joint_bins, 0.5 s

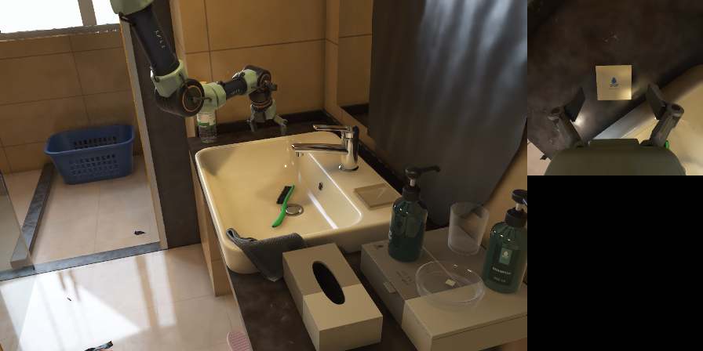R joints -124 13 78 7 -68 162, -307 406 64, -32 26 -91, 63 77 0, 96. Torso joints 566. Base. Camera 1100 -31 677, -85 25 -47, 30 95 -5

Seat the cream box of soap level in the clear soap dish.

124 137 96 127 151 131 226 128 128 128 128
